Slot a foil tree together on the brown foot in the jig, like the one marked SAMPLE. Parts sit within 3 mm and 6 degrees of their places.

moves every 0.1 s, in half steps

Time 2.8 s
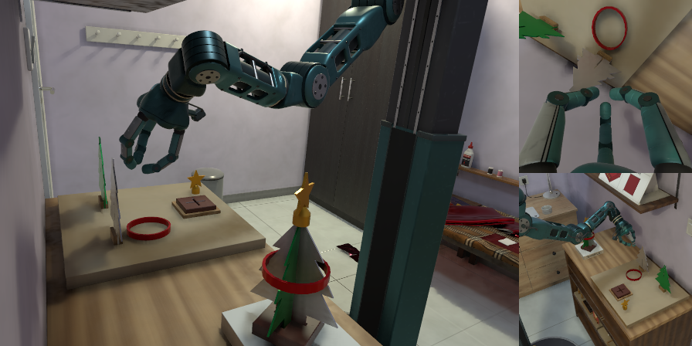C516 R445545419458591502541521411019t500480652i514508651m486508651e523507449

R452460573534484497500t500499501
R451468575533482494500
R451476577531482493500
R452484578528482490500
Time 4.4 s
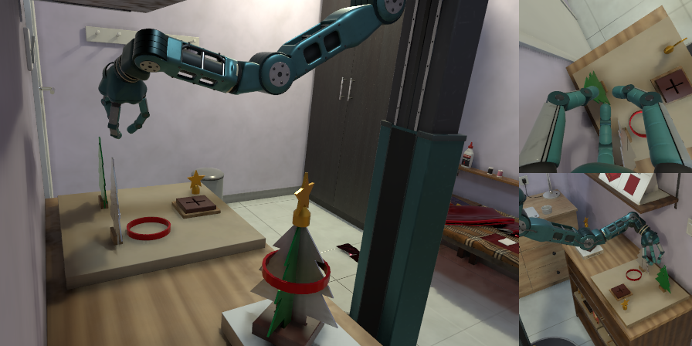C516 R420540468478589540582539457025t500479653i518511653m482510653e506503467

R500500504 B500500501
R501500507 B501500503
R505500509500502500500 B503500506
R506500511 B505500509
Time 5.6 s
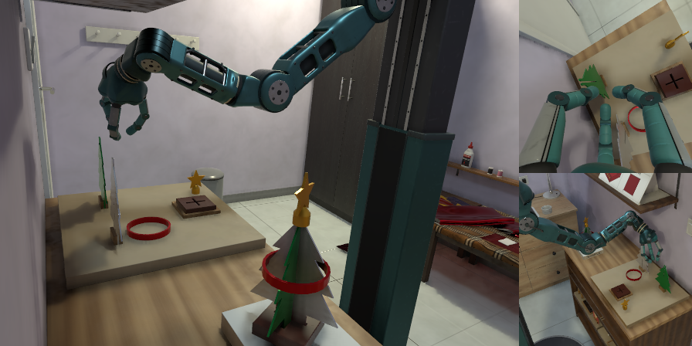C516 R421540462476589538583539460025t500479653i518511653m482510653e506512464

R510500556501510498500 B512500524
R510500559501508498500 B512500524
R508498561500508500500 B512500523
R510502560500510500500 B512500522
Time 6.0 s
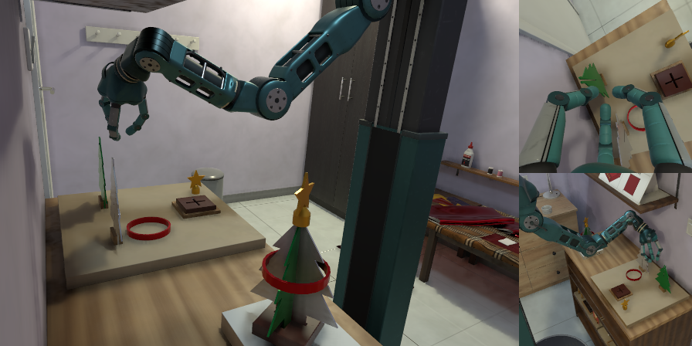C516 R421540462476589538583539460025t500479653i518511653m482510653e505516463

R509500560500510500500 B511500521
R507500555500508500500 B510500521
R506500551502508501500 B509500518
R507500549503508500500 B508500516
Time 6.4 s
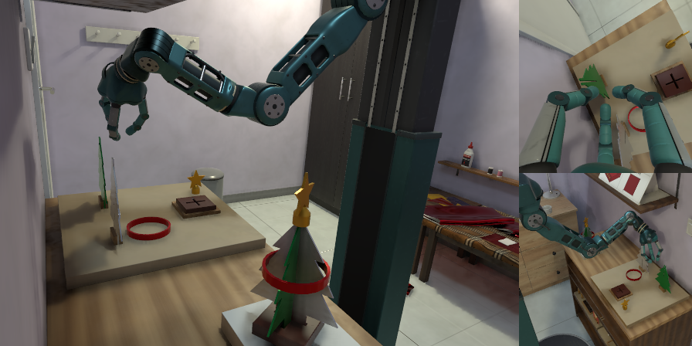C516 R421540463476589538583539460025t500479653i518511653m482510653e504519462

R504500545501508498500 B507500513
R500500540500506500500 B506500511
R500500533500506500500 B504500508
R499500527 B503500505
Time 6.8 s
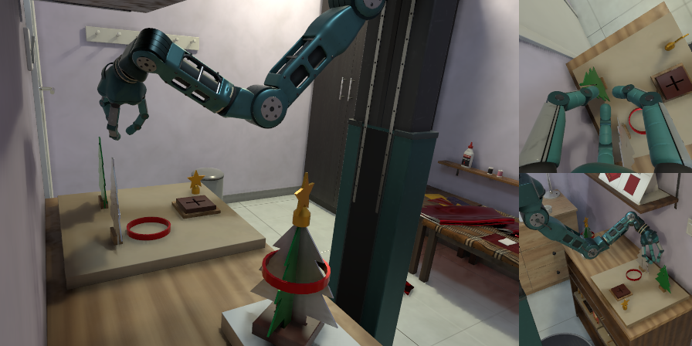C516 R420540465477589539582539459025t500479653i518511653m482510653e503521462

R500498520500504500500
R498498516
R497498510500502500500
R498500509500502500500
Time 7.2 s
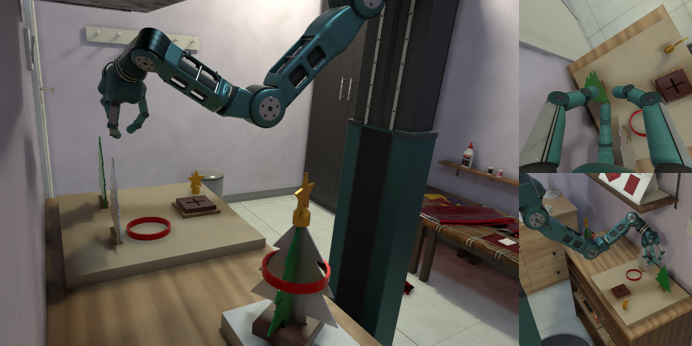C516 R420540468478589539582539457025t500479653i518511653m482510653e502521463

R500500503
R500500500
hold
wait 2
R500498500e498506499
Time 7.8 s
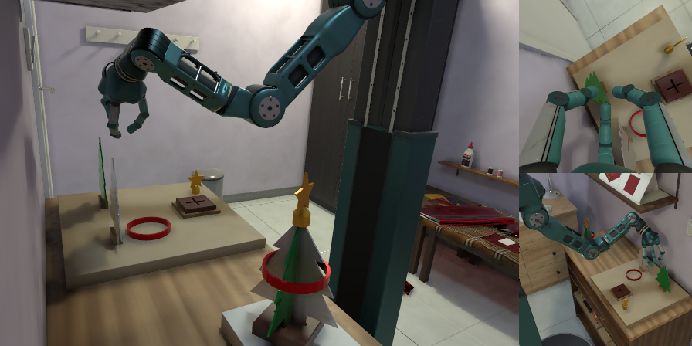C516 R419540468478589539581539457025t500479653i518511653m482510653e502521463

Re494512498
Re492518497
Re491522495
Re488524496
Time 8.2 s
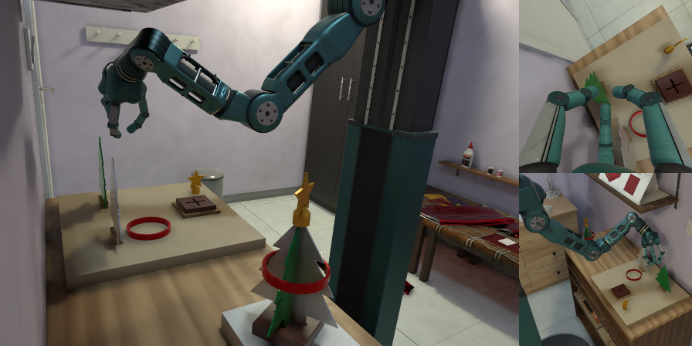C516 R420540468478589539581539457025t500479653i518511653m482510653e501524462

Re487524494
Re487524494
R500500500e488522496
R500500500e491516495
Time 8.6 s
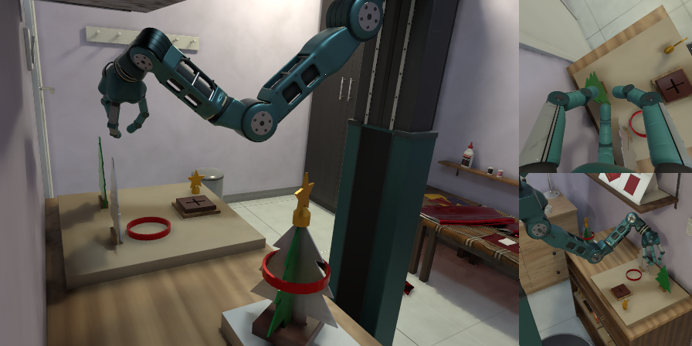C516 R419540468478589539581539457025t500479653i518511653m482510653e498529461

Re494510498
hold
hold
hold
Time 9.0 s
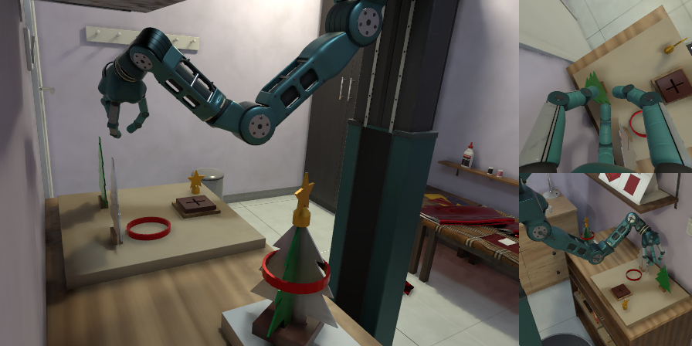C516 R419540468478589539581539457025t500479653i518511653m482510653e497531461

hold
R488506483496498502500
R475510464495496503500
R462522455
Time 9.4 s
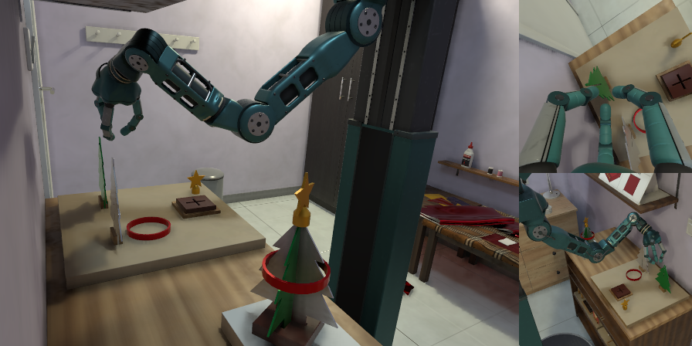C516 R416541463476590537581539457025t500479653i518511653m482510653e496529460

R455536460501500498500
R459556490504502498500
R467570522504502498500
R479574537
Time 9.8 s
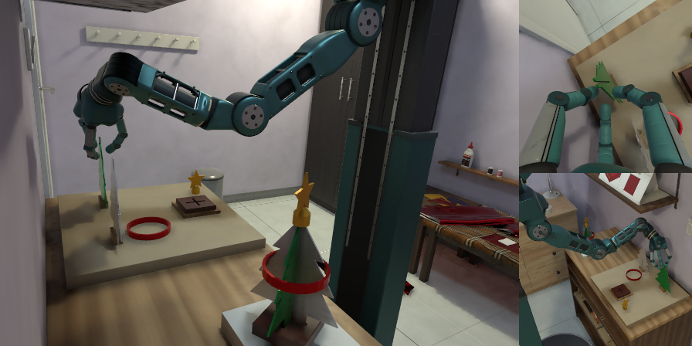C516 R408554463479589540582539457025t500479653i518511653m482511653e493525458

R484564533
R490550523
R490534515500500503500
R495518506
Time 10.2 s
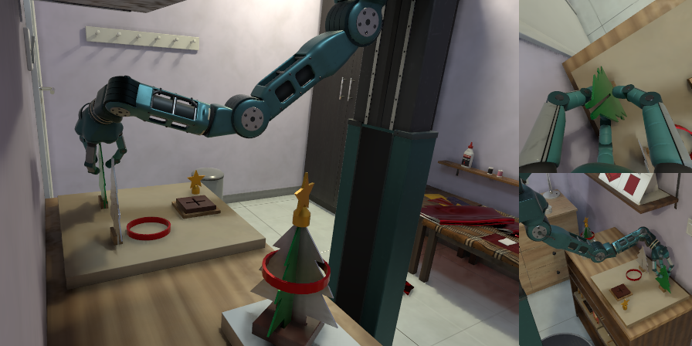C516 R406563467478589540581539457025t500479653i518511653m482511653e493527462

hold
hold
hold
Rt500505500i496497500m504497500
hold
